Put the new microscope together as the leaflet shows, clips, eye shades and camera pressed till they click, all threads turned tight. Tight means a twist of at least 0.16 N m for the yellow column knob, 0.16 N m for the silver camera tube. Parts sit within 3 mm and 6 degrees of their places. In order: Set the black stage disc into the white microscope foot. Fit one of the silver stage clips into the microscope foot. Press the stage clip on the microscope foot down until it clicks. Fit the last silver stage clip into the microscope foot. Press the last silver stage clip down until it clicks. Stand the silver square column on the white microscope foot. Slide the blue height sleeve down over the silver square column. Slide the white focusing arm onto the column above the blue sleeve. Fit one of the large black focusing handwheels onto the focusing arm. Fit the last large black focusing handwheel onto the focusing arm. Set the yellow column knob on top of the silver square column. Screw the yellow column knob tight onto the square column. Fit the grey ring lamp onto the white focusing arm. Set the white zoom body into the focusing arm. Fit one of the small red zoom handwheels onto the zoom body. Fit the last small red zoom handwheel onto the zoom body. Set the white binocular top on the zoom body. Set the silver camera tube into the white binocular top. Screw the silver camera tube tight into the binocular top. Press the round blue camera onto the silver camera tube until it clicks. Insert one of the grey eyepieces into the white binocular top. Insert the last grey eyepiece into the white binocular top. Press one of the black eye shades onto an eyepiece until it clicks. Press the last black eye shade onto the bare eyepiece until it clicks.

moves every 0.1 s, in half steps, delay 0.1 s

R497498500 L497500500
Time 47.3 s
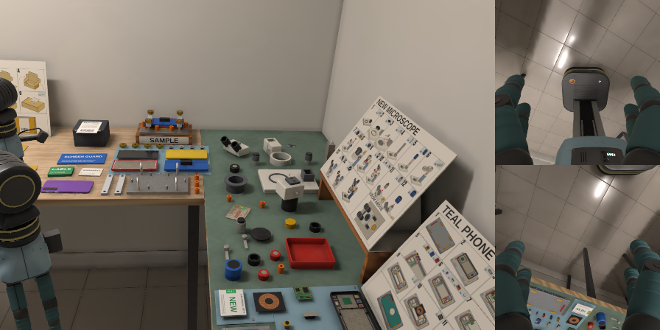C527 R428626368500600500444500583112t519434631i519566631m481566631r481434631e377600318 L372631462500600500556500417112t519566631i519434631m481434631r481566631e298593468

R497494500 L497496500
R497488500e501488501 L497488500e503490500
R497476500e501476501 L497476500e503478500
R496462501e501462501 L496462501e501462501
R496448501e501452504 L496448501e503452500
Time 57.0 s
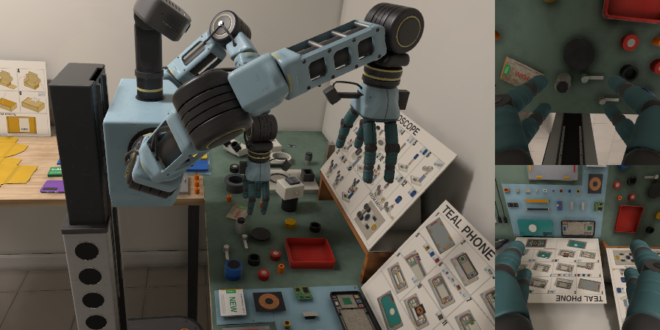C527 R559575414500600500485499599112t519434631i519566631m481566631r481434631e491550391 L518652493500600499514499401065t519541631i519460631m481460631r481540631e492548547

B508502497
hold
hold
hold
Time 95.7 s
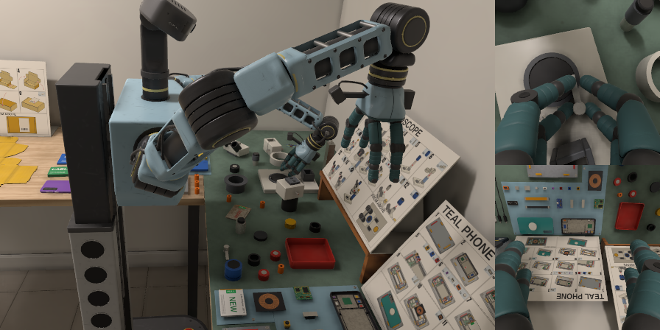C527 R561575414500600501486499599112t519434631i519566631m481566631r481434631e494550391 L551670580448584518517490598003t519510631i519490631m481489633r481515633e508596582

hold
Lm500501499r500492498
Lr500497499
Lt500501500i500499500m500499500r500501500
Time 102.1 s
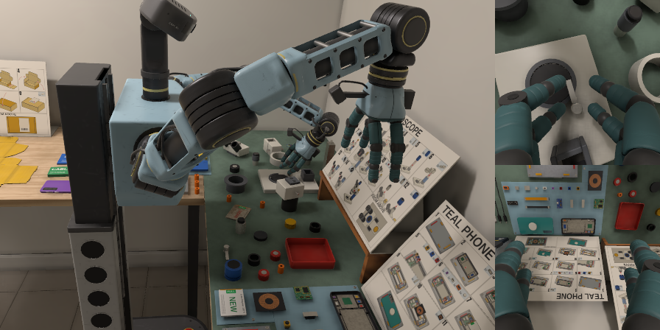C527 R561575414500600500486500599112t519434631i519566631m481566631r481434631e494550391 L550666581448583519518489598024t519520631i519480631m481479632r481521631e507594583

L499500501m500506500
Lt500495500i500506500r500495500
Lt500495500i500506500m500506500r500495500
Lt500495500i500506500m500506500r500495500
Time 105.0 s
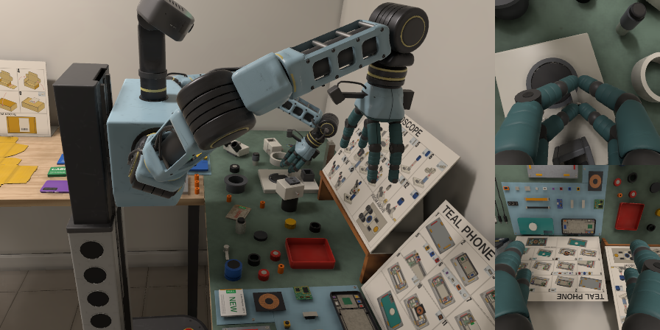C527 R561575414500600501486499599112t519434631i519566631m481566631r481434631e494550392 L550667580449584519519489598000t519508630i519494631m481495630r481508631e508595583

L451434461477530503500i500484501m500485501r500513501
L431450441465550504500r500509500
L421466431456564504500t500502500m500495500
L423476430452574505500
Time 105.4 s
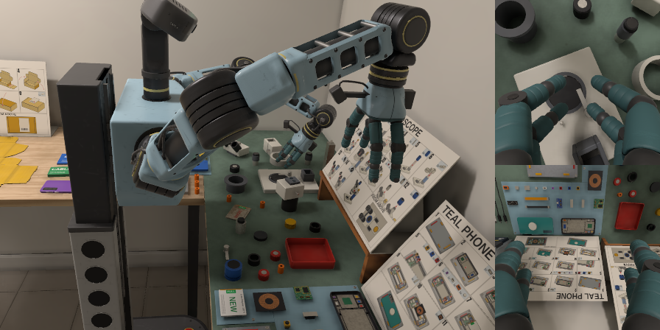C527 R561575414500600500486500599112t519434631i519566631m481566631r481434631e494550391 L545658576450585518531498595028t519523631i519479631m481480631r481520631e502588590

L427482431449578505500
L431484436449580505500t500499500i500501500
L435486437450580504500
L440488439452580502500
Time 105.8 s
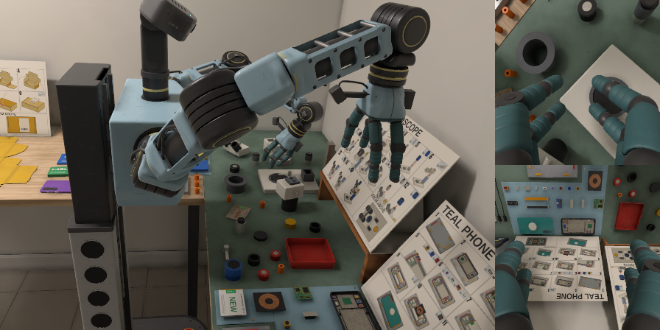C527 R561575414500600501486499599112t519434631i519566631m481566631r481434631e494550392 L534655565456588515567521571030t519523631i519477631m481478631r481522631e495586597

L445492436455580502500e484502515
L451494436456582501500e489502511
L455496437458582500500e494502506
L460498436458584497500e497504503
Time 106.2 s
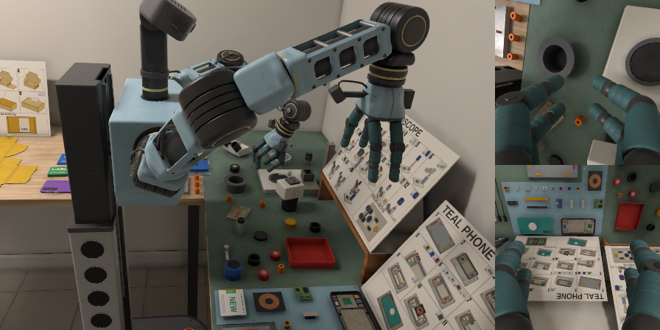C527 R561575414500600500486500599112t519434631i519566631m481566631r481434631e494550391 L525653555461591511589534529028t519522631i519478631m481478631r481522631e492586600

L462498436458584497500
L465498436460584497500
L468500436462584495500
L471500436463586494500
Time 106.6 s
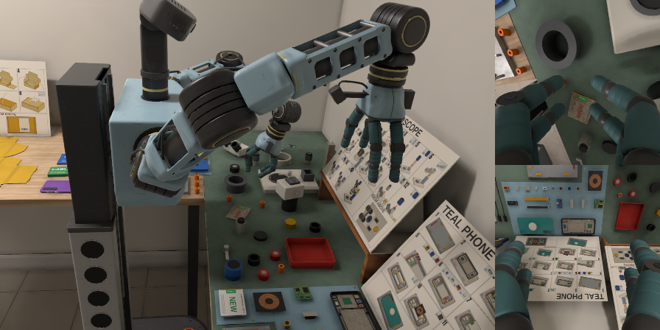C527 R561575414500600500486499599112t519434631i519566631m481566631r481434631e494550392 L520653544467594507592534478028t519522631i519478631m481478631r481522631e492586600

L471502436465586493500
L474502436466586491500
L475504435468586490500
L476504436469586488500e521506479
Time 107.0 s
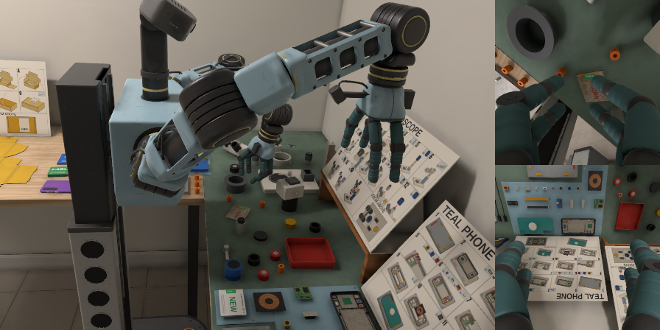C527 R561575414500600500486500599112t519434631i519566631m481566631r481434631e494550392 L515654534473596503571522433028t519522631i519478631m481478631r481522631e494588599

L478504435469586488500e521504479
L478504435472586488500
L478504435473588487500
L479504433475588486500
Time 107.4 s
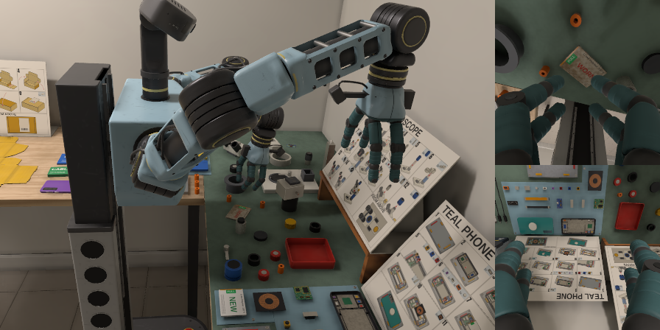C527 R561575414500600500486500599112t519434631i519566631m481566631r481434631e494550392 L512654523479598498531505405028t519522631i519478631m481478631r481522631e498589595

L478506432476588484500
L478506429478588483500
L478506429479588481500
L477506428479588481500
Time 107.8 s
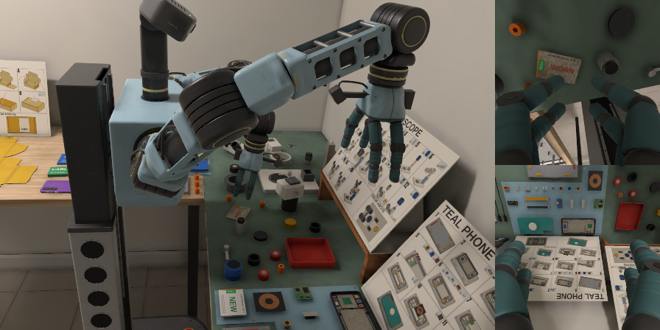C527 R561575414500600500486500599112t519434631i519566631m481566631r481434631e494550392 L510655512486599494482492402028t519522631i519478631m481478631r481522631e503591590

L475504426480588480500e530502451
L474504422483588480500
L475506418485588479500
L472506412486588477500
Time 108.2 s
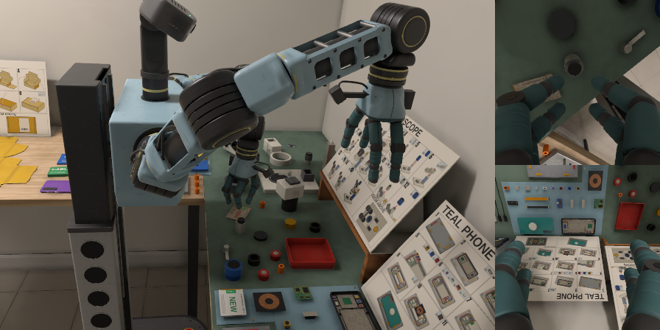C527 R561575414500600500486500599112t519434631i519566631m481566631r481434631e494550392 L506656500493599490437487423028t519522631i519478631m481478631r481522631e508592581

L473508406486586477500
L470508401489584477500
L470512401490576479500
L475524421493556482500
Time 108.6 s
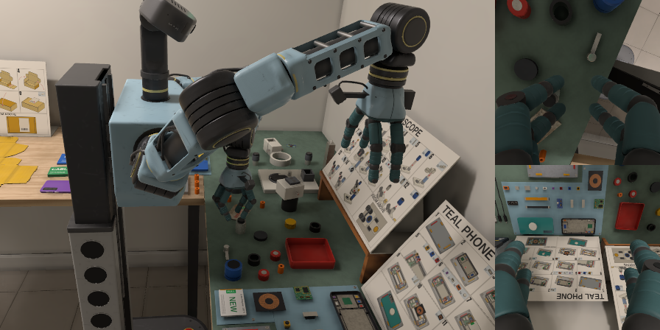C527 R561575414500600500486500599112t519434631i519566631m481566631r481434631e494550392 L503657485498599485408493463028t519522631i519478631m481478631r481522631e514593568

L482534445494536489500
L490530470
hold
L499508499
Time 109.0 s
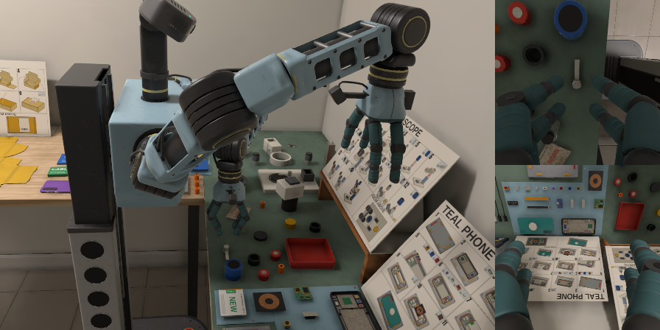C527 R561575414500600501486499599112t519434631i519566631m481566631r481434631e494550392 L500662474502599483401500488028t519522631i519478631m481478631r481522631e516595556

hold
hold
hold
L500520497
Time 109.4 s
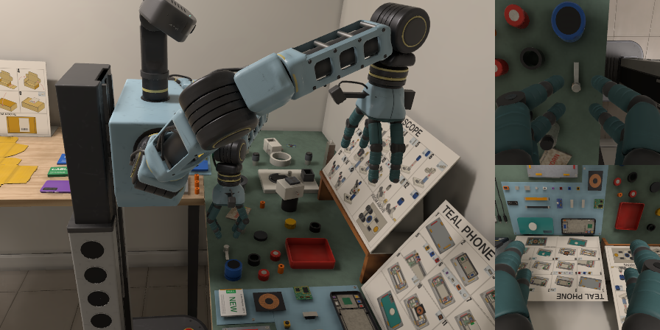C527 R561575414500600501486499599112t519434631i519566631m481566631r481434631e494550392 L500663473502598482401500489028t519522631i519478631m481478631r481522631e517595556

L503540494501500499500
L503554492
L501554490
L500548492
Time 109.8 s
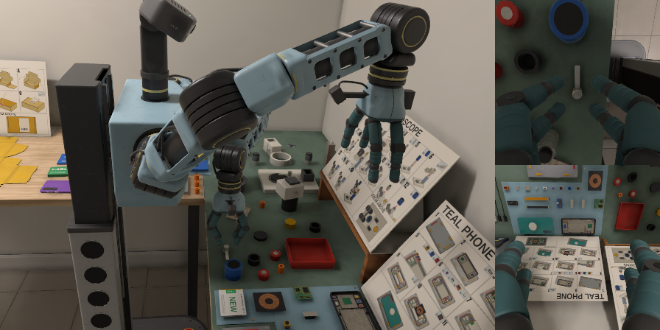C527 R561575414500600501486499599112t519434631i519566631m481566631r481434631e494550392 L500669472502599483401500489028t519522631i519478631m481478631r481522631e517597554

L497538494
L499530499
L499522499
hold
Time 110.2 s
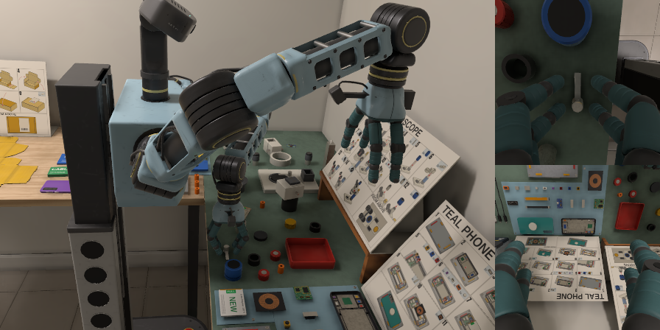C527 R561575414500600501486499599112t519434631i519566631m481566631r481434631e494550392 L501675471502599483401500489028t519522631i519478631m481478631r481522631e517601552

hold
hold
L499500501
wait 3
Lt500491500i500508500m500508500r500492500
Lt500487500i500508501m500508501r500493501
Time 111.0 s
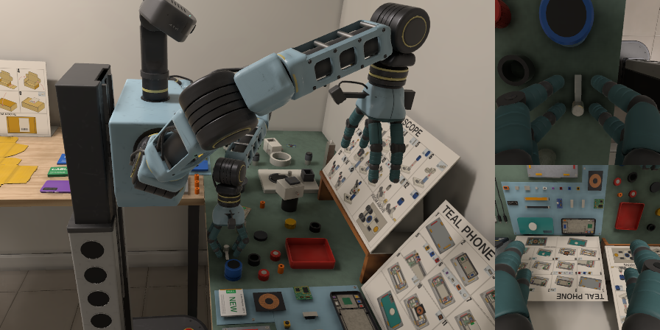C527 R561575414500600501486499599112t519434631i519566631m481566631r481434631e494550392 L501677471502599483401500489028t519522631i519478631m481478631r481522631e517602552

Li500508501m500508501r500493501
Li500508500m500508500r500492500
Li500506499m500506499
Lm500507499r500492499
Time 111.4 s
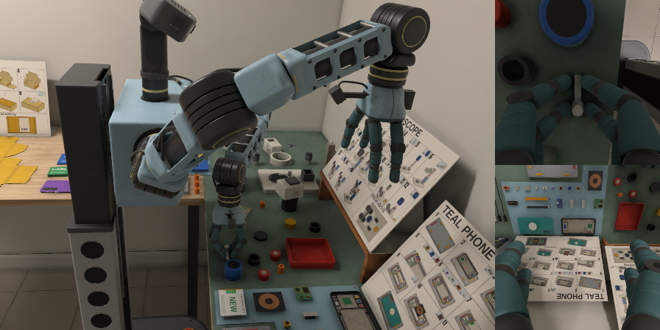C527 R561575414500600501486499599112t519434631i519566631m481566631r481434631e494550392 L501677471502599483401500488008t519510631i519486632m481486632r481515632e517602552

Lm500510497r500488497
Lm500513496r500487496
Lm500515494r500485494
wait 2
L497476503
